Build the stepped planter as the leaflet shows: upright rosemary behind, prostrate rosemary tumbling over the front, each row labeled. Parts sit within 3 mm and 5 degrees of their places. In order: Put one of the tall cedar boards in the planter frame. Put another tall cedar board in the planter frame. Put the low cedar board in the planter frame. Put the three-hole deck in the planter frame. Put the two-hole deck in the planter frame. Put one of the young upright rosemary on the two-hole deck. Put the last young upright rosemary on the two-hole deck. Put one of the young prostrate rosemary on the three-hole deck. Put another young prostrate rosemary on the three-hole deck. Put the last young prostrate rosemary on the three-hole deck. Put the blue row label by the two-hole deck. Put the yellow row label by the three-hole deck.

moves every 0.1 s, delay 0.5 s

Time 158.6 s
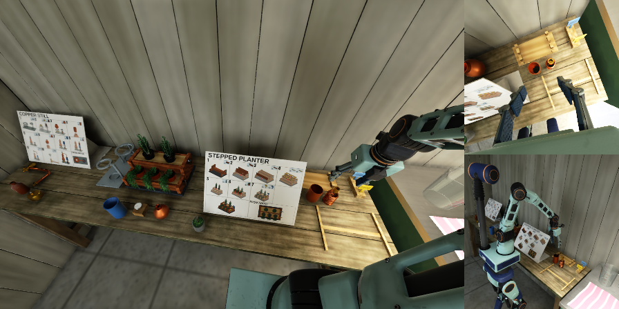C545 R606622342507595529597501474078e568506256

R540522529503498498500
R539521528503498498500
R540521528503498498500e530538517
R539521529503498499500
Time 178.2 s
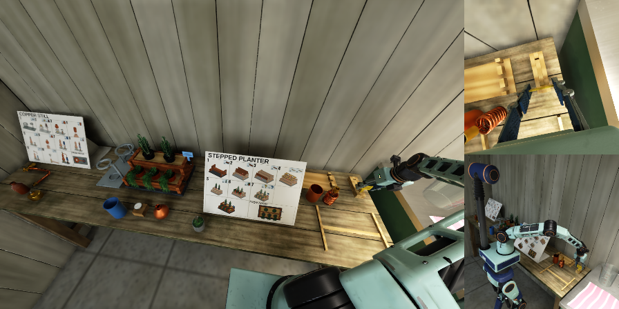C545 R663670365504594534599500487053e618559278

R491447501e486473492
R484450502e484472493
R477456502499500500500e481472494
R468469502
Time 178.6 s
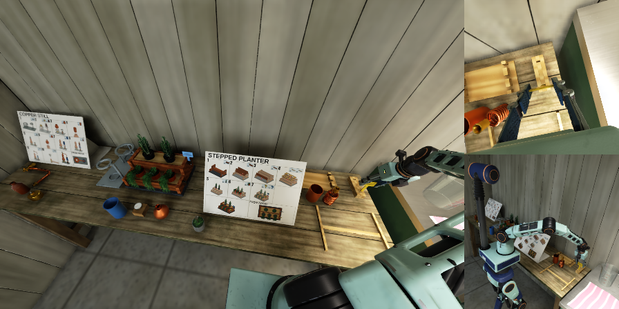C545 R663660365505594535599500487053e615552276

R461481502
R454485503
R450485504
R447485504
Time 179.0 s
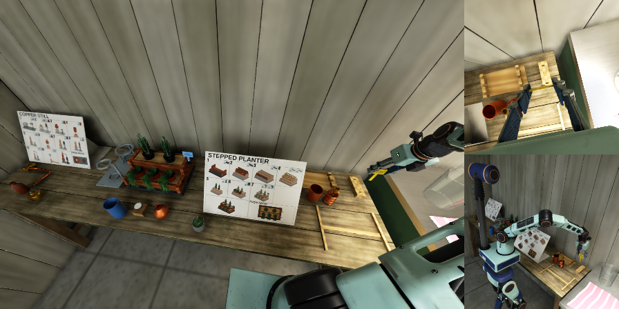C545 R659637365505594535599500487053e609540273

R448486503
R448486503
R447485503
R448485504e472483497
